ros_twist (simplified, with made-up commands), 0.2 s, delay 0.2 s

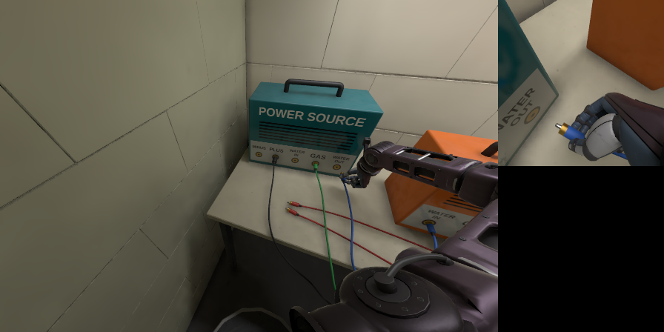R 382 -568 875, 61 24 -76, -44 -69 -58, 10, tips 11 28 105, 20 50 106, 5 51 105, -9 34 48, -18 34 44. Base. Head -24 43. Camera 126 -38 1362, 67 -30 -68, -41 -91 0

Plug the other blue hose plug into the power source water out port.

twist: {linear: {x: 0.030, y: -0.004, z: -0.024}, angular: {x: 0.12, y: -0.13, z: -0.10}}
gripper: {position: 0.000}
thumb: {thumb_x: 0.000, thumb_y: 0.000, thumb_z: 0.000}
index: {index_x: 0.000, index_y: 0.000, index_z: 0.000}
middle: {middle_x: 0.000, middle_y: 0.000, middle_z: 0.000}
ring: {ring_x: 0.000, ring_y: 0.000, ring_z: 0.000}
little: {little_x: 0.000, little_y: 0.000, little_z: 0.000}
cmd_vel: {linear: {x: 0.000, y: 0.000}, angular: {z: 0.00}}
head: {pan: 0.00, tilt: 0.00}
